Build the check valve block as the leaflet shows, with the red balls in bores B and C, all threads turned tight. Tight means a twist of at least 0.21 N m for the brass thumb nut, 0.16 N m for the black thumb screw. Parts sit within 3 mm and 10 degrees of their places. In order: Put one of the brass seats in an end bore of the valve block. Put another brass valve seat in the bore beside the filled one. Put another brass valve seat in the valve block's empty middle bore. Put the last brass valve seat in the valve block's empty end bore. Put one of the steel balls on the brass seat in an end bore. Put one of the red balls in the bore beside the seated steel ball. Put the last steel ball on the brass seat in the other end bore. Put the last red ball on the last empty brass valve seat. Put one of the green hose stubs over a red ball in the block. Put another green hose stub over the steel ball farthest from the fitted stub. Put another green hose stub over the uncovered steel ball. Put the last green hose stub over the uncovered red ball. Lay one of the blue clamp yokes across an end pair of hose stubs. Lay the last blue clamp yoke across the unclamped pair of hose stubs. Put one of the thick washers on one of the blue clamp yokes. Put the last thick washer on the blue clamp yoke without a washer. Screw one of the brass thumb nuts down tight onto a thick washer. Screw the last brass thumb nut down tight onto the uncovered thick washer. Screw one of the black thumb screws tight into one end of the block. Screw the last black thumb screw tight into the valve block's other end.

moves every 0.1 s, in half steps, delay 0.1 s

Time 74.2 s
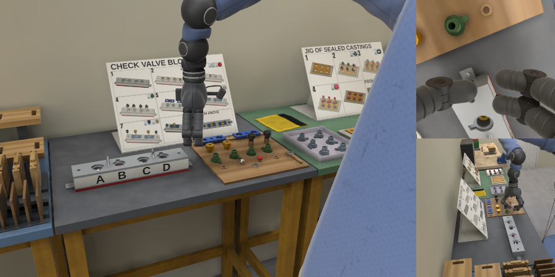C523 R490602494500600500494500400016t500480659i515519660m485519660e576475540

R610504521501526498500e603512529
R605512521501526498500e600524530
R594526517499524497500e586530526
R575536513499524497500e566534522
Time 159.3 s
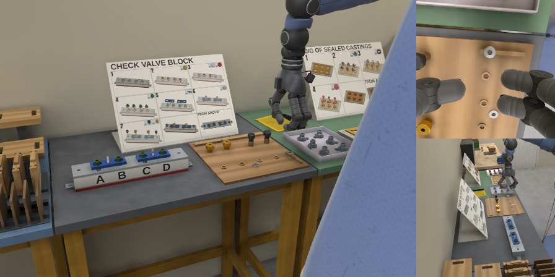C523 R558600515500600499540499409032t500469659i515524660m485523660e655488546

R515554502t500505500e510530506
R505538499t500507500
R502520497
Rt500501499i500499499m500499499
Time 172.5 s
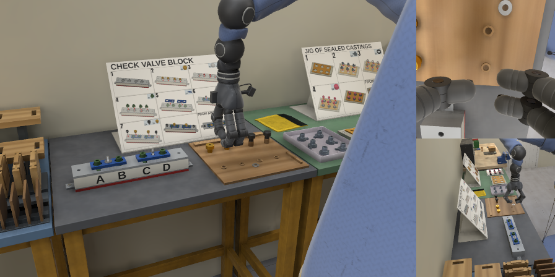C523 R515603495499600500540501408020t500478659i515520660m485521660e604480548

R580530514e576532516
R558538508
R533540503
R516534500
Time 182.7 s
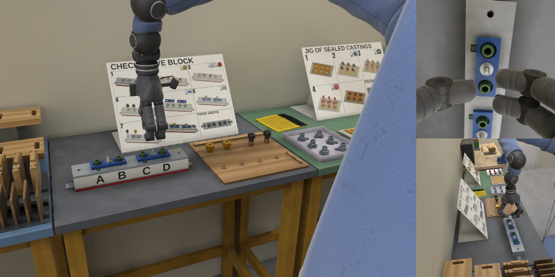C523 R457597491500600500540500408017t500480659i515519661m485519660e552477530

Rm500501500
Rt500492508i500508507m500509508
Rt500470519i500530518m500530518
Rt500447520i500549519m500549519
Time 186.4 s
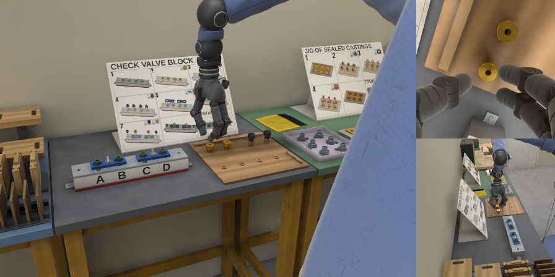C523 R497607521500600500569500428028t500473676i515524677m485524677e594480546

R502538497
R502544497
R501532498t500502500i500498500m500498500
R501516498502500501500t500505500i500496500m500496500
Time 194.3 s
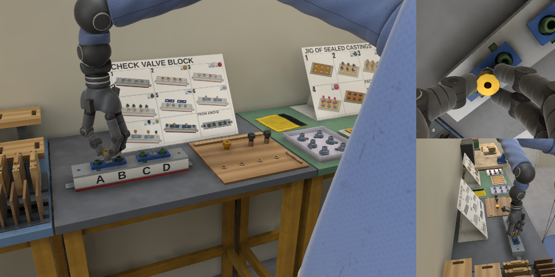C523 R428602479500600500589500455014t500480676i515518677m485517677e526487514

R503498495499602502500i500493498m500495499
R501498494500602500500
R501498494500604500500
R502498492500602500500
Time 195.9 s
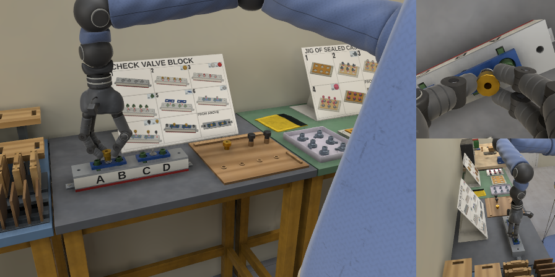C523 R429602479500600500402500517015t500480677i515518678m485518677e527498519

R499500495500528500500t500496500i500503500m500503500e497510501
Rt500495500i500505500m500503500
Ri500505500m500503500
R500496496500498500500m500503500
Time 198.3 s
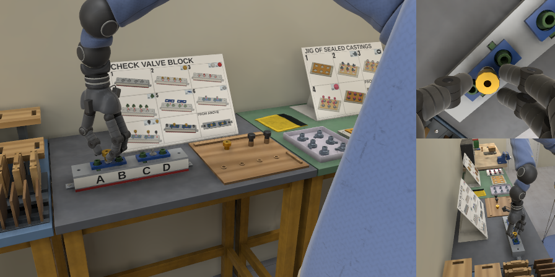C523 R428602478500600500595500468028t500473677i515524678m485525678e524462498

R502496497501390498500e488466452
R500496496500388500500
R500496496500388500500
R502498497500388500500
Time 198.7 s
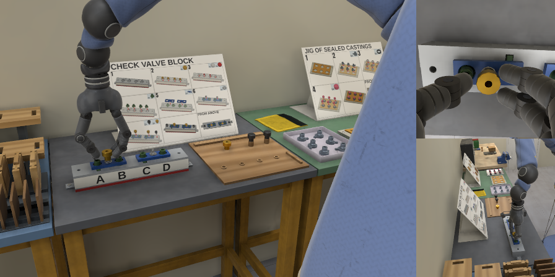C523 R428602478500600500588500547028t500473677i515524678m485525678e523454488

R504498498500386500500e485472445
R502496497500388500500
R502496497501394498500
R502498497501398498500t500504499i500498500m500497500e489494475
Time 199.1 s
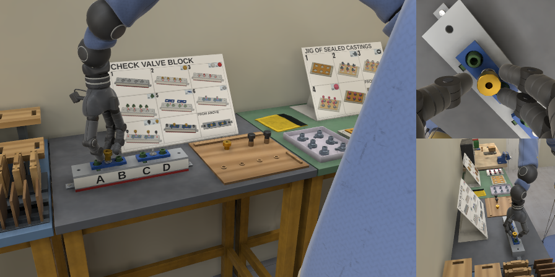C523 R428602478500600500525500597028t500473677i515524678m485525678e521447477

R501498498500400500500t500506499i500490500m500490500e497504498
R502498501500402500500t500506500m500494500e498508508
R503498499500424500500t500505500i500495500m500501500e497506505
R500496496500462500500t500499500i500500499m500499500
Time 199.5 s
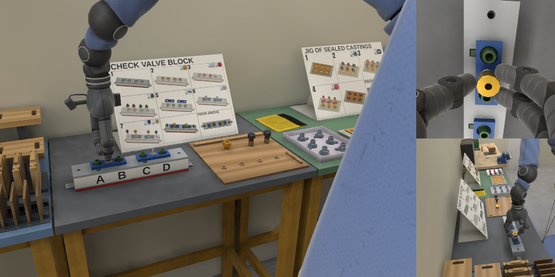C523 R429602478500600501453499588018t500478676i515518678m485519679e520445473

Rt500504498i500497498m500495498
Rt500507497i500494498m500489497
Rm500491497
R500498496500524500500t500508497i500493498m500490497
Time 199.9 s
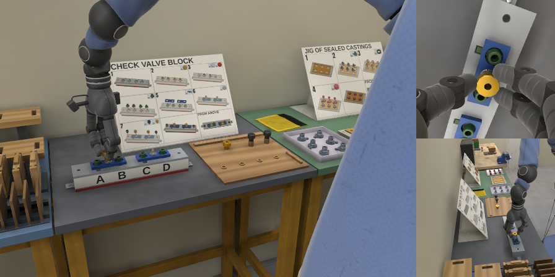C523 R429602478500600500439500579016t500480676i515517677m485520678e520445473

R500498496500566500500t500509497e504530546
R499498497500598500500t500509496i500493497m500490496
R499498497499610502500
R500496496499614502500
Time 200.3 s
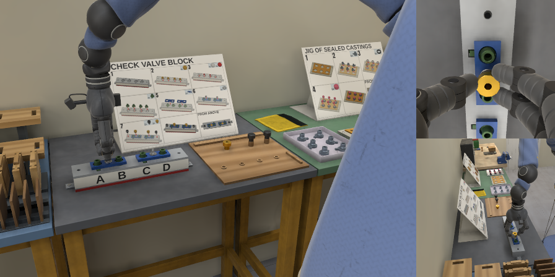C523 R428602478500600500485500599015t500480676i515516677m485519678e522451483

R500498496500616500500t500509497m500490497
R500498496500614500500
R500496496500612500500
R500498496500608500500
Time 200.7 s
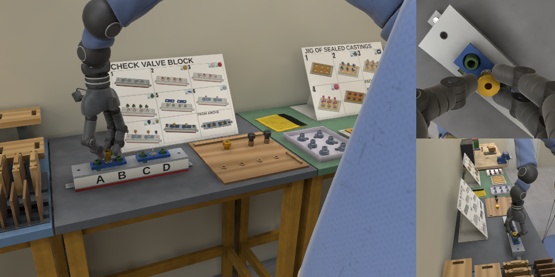C523 R428602478500600500555500584014t500481676i515516677m485519678e524457492

R500498496500608500500
R501498494499610502500e500546537
R501498494499610502500
R501498494500608500500
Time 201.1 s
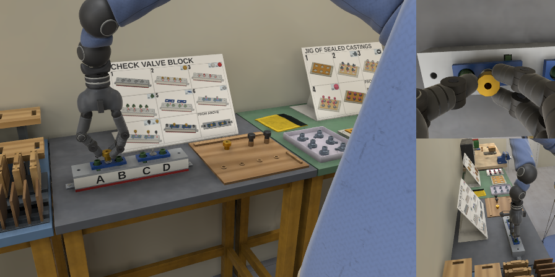C523 R428602479500600500598500519014t500480676i515516677m485518678e525466501

R501498494500606500500
R501498494500606500500e498546527
R501498494500604500500
R500498493500602500500
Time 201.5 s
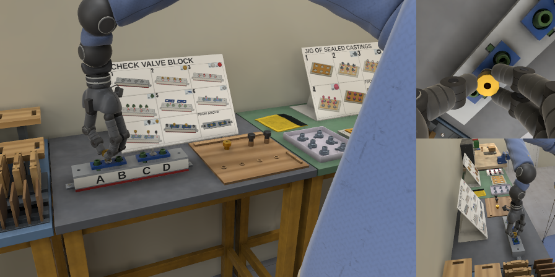C523 R428602479500600501583501445014t500480676i515516677m485518678e526475508

R500498493499604502500e497544521
R500498493499604502500
R500498493500604500500
R500498493500604500500i500494498m500493497e497540514
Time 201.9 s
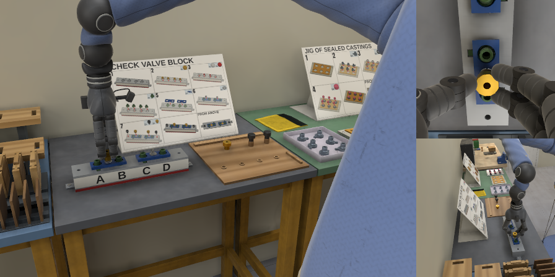C523 R429602479499600500523501403014t500479676i515515677m485517678e527483513

R500498493500604500500
R501498494499604502500
R501498494499604502500e498540515
R501498494500602500500
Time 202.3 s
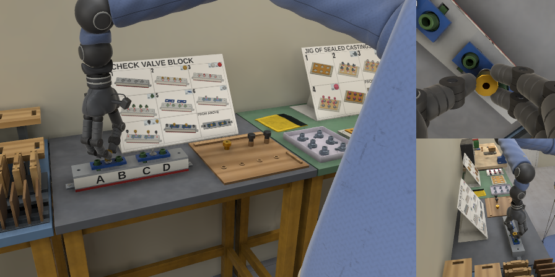C523 R429602479500600500442500419014t500479676i515515677m485517678e527492518

R500498493500600500500e494532506
R500498493499598502500
R500498493499600502500
R501498494500598500500t500506498i500498499m500497499e495528504
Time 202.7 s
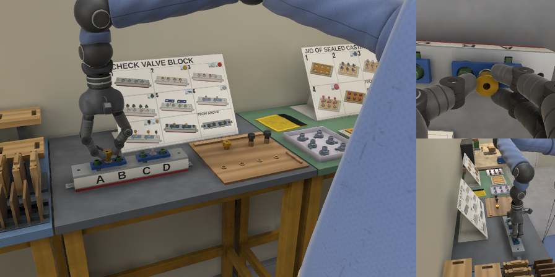C523 R429602479500600501405500469014t500479676i515515677m485517678e527497519

R500498493500594500500t500499500i500499500m500499500e496496495
R500498493500586500500t500498500i500501500m500501500e495488493
R501498494500554500500t500497500i500503500m500502500
R502500497500520500500t500496500i500504500m500503499
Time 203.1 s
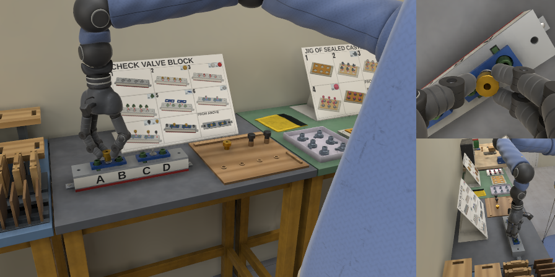C523 R429602478500600500407500536017t500478676i515516677m485520678e526497519

Rt500497500i500504500
Rt500499500i500503500
R499496497500494500500
R499496497500460500500e499474490
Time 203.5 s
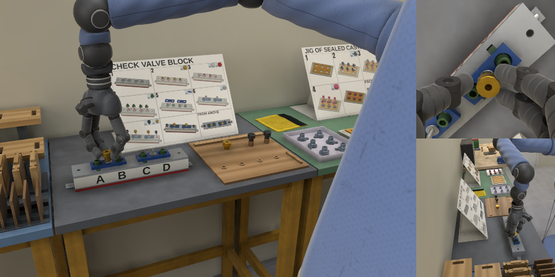C523 R429603478500600500410500545024t500474676i515520677m485523677e526498519

R501496498500422500500i500502500m500501500
R501496498500404500500i500503500
R501498498500400500500t500499500e498472487
R500498500500398500500
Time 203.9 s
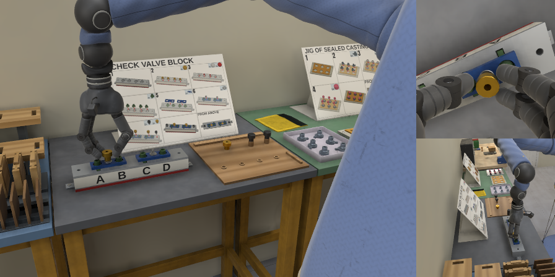C523 R429602478500600500400500499025t500475676i515522677m485523677e527492517

R498496499500396500500i500501501m500501501
R498498499501398498500i500501501e495468481
R498498499503398499500
R498496499500396500500
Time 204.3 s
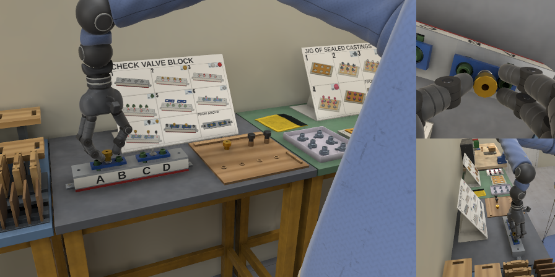C523 R429603478500600500427500431027t500474676i515524678m485524678e526485514

R499496497500398500500e498468480
R499498497500398500500
R499496497501398498500
R498498499501396498500e493466473
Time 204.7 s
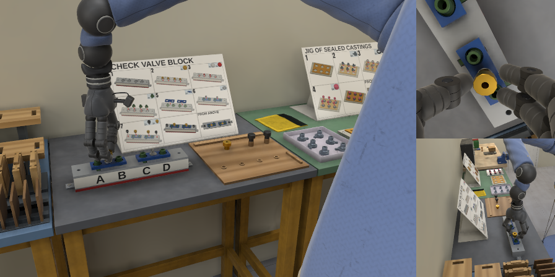C523 R428603478500600500504500400028t500474676i515524678m485525678e526475508

R498496496500396500500
R499498495500394500500e493464468
R499496497500392500500
R499496497500392500500
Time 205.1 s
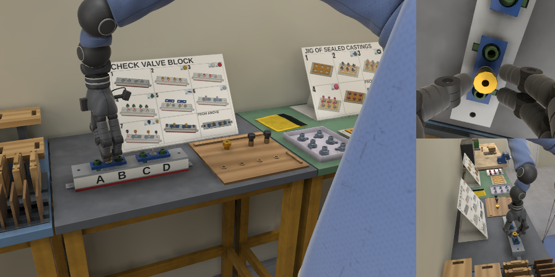C523 R428603478500600500566500425028t500474676i515524678m485525678e525468503

R500496496500394500500e491464463
R500498496500394500500
R501498494500392500500
R500498496500388500500e490466453
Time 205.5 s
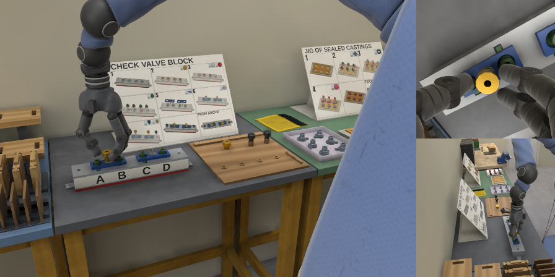C523 R428602478500600500600500494028t500474676i515524678m485525678e524460495

R499496497500388500500
R500494496500388500500
R502496497500388500500
R502498497500388500500
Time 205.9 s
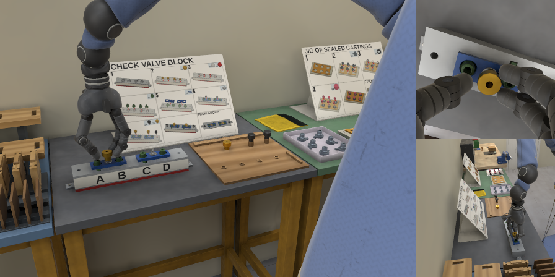C523 R428602478500600500572500569028t500474676i515524678m485525678e522452484

R502498497500390500500
R502496497500396500500
R501496498500400500500t500504500i500495500m500494500e491496479
R501498498503402499500t500510500e496506500
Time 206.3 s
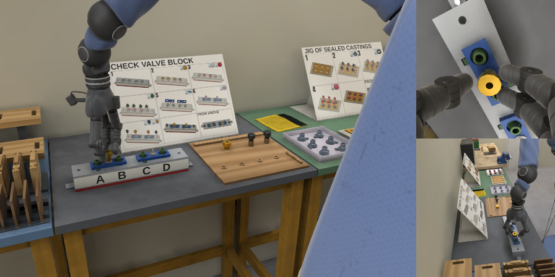C523 R428602477500600500500500600028t500474676i515524678m485525678e520446474

R503498499500406500500i500495500m500494499e498508508
R501498498500434500500t500505500i500495500m500500499e497506505
Rt500498500i500495500
Rt500504498i500498499m500496499
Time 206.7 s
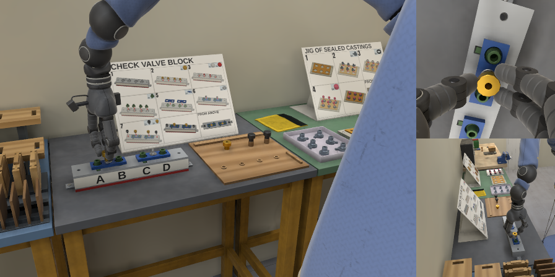C523 R429602478500600500439500579017t500480677i515518678m485521678e520445473

R499498497500500500500t500509497i500496498m500492498
Rt500512496i500496498m500491498
R501498498500502500500t500510497
R499498497500536500500
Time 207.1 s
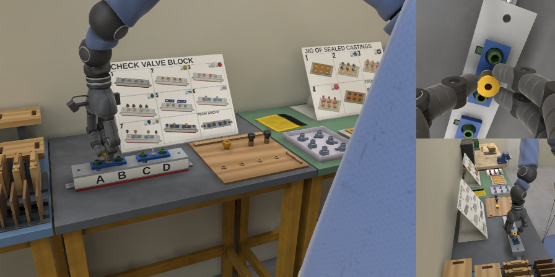C523 R429602478500600500439500580015t500481677i515517678m485520678e520445474

R498498496500578500500e504534553
R499498497500604500500
R499498497500612500500t500510496i500495498m500490497
R499498497500614500500t500511496i500494498
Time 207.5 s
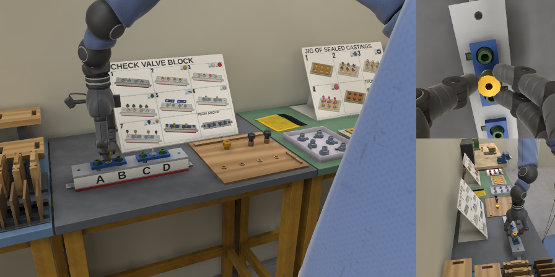C523 R428602478500600500502500600015t500481677i515517678m485520678e522452485

R499498497499614502500t500512495i500493497m500489496
R502498497499612502500
R502498497500610500500
R502498497500608500500m500490497e496544535
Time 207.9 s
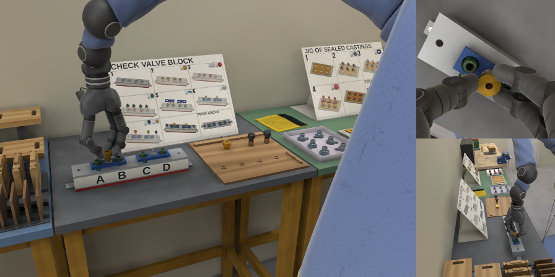C523 R428602478499600500568501574014t500482677i515517677m485519678e524458494

R501498494500608500500
R503498495500608500500
R503498495500606500500
R502498492500606500500e496546528
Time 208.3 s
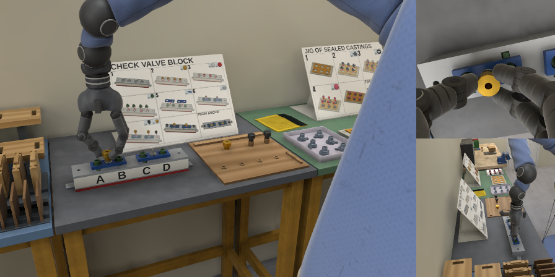C523 R428603479499600500600501503014t500481677i515517677m485519678e525467502

R502498492500604500500e498542524
R502498492500602500500e496544523
R502498492500604500500e496546523
R502498492500604500500i500495498m500492497e497546521
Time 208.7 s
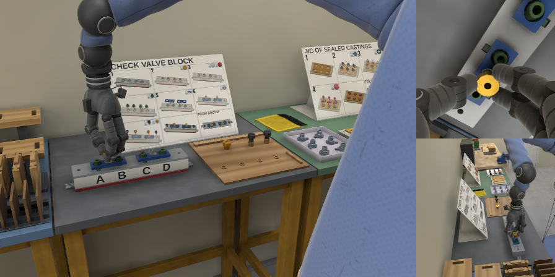C523 R428603479500600501574501433014t500481677i515516677m485518678e526475509

R501498491499602502500e498544520
R501498491499602502500e496544519
R501498491500602500500e496542516
R501498491498602499500e495540513
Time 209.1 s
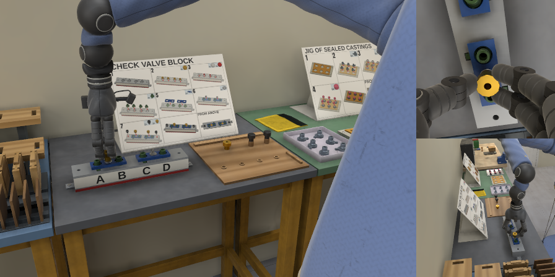C523 R429603479499600501507501400014t500480677i515516677m485518678e527483514

R499498490499602502500e497540514
R501498491499602502500e498540515
R501498491500602500500e496540511
R498498492500600500500e495538509
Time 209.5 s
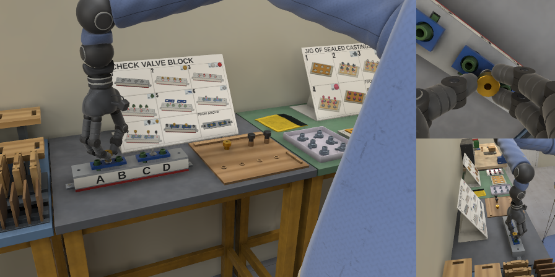C523 R429603479500600500437500422014t500481677i515516677m485519678e527491517

R499498490500598500500
R498498492499598502500e496532507
R498498492499598502500t500512496i500496499m500493498
R498498492500594500500t500505498i500499499m500497499e495522501
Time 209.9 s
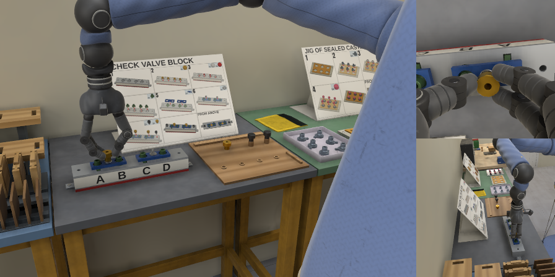C523 R429603479500600500401500485014t500481677i515516677m485519678e527498519

R498498492500592500500t500499500i500501500m500501500e496498495
R498498492500576500500t500498500i500502500m500502500e497490494
R499498495502542501500t500497500i500503500m500503500
Rt500496500i500504500m500503500
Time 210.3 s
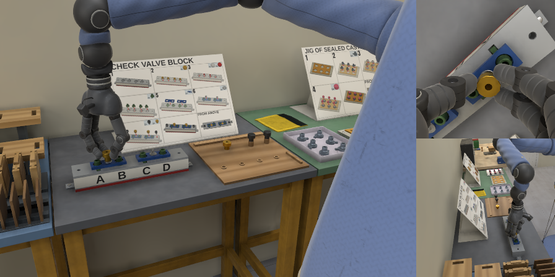C523 R429603478500600500410500543018t500479677i515518677m485522678e526498519

Rt500495500i500505501m500503500
hold
R499498497500484500500t500498500i500503501e500486496
R499498497500448500500
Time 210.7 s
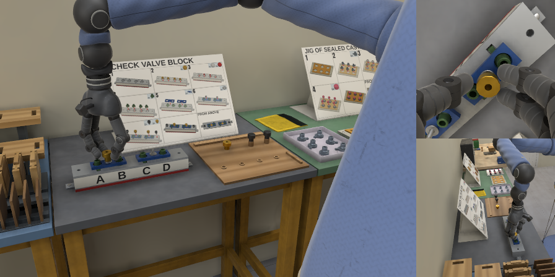C523 R429603478500600501410500544027t500474677i515523678m485525678e526498519

R501496498500416500500e500466488
R501498498500400500500
R500496500500398500500
R500498500501398498500e496474486
